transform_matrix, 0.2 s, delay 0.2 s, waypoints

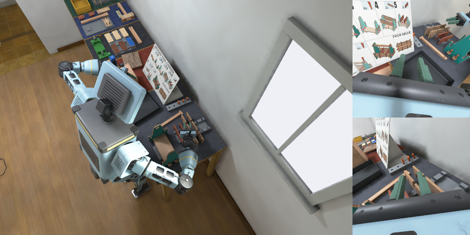R 522 -175 162, 59 74 -32, 79 -62 1, 30. L 421 366 239, 56 -68 -47, -77 -64 0, 30. Base. Camera -69 -782 1791, 30 38 -87, 78 -63 0
right matrix: 0.189 0.785 0.590 0.522 0.252 -0.619 0.744 -0.175 0.949 0.008 -0.315 0.162; gripper: 0.030
left matrix: 0.302 -0.769 0.564 0.421 -0.361 -0.639 -0.679 0.366 0.882 0.002 -0.471 0.239; gripper: 0.030
base: 0.000 0.000 0.000

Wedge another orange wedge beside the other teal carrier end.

right matrix: 0.217 0.801 0.558 0.542 0.299 -0.599 0.743 -0.124 0.929 0.006 -0.370 0.142
left matrix: 0.303 -0.769 0.563 0.421 -0.361 -0.640 -0.679 0.367 0.882 0.003 -0.472 0.238
base: -0.001 0.000 0.000
